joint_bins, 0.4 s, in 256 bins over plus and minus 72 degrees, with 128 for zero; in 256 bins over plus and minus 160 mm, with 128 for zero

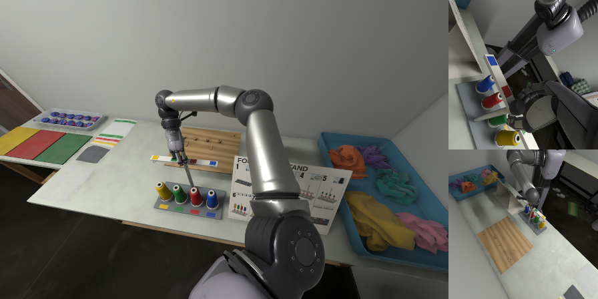R joints 118 42 50 76 146 98 55, 462 -198 274, 0 0 -100, -84 54 0, 38, tips 13 14 105, 20 64 105, 6 64 105, -9 34 55. Torso joints 824. Base. Head -45 49. Camera 107 -58 714, 46 -47 -75, -71 -70 0

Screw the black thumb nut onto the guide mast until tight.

134 112 121 139 100 138 60 119 128 128 128 128 128 128 128 128 128 128 128 128 129 128 128 128 128 128
